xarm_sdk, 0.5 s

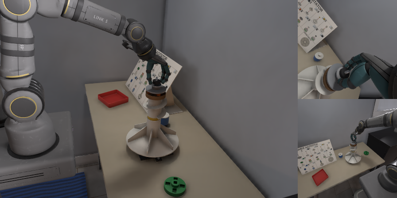R 486 74 307, -1 -1 -100, 99 17 -1, 34, tips 13 16 104, 18 63 105, 4 62 105. Base. Camera 193 -678 657, 30 83 -47, 95 -31 5
arm.set_servo_cartesian([486.0, 74.3, 306.8, -179.3, 0.2, 99.7])
arm.set_gripper_position(362)
arm.move_thumb(12.6, 15.9, 104.1)
arm.move_index(17.6, 63.1, 105.1)
arm.move_middle(3.6, 62.4, 105.3)
base.move(0.0, 0.0, 0.0)

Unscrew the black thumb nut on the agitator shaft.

arm.set_servo_cartesian([489.2, 74.1, 308.4, -179.8, 0.1, 39.7])
arm.move_thumb(12.5, 16.0, 104.1)
arm.move_index(17.6, 63.9, 105.2)
arm.move_middle(3.6, 62.5, 105.3)
base.move(-0.2, 0.1, 0.0)
